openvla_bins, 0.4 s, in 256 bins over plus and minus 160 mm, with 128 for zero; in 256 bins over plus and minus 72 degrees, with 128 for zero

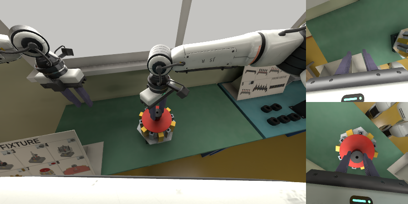R 19 53 468, 0 62 79, -73 54 -42, 43. L -311 8 461, 1 63 78, 100 -3 2, 42. Base. Head 1 52. Camera 606, 0 -62 -79

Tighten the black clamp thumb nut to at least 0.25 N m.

128 128 128 128 128 128 116 123 143 102 114 104 85 83 128 128 128 128 128
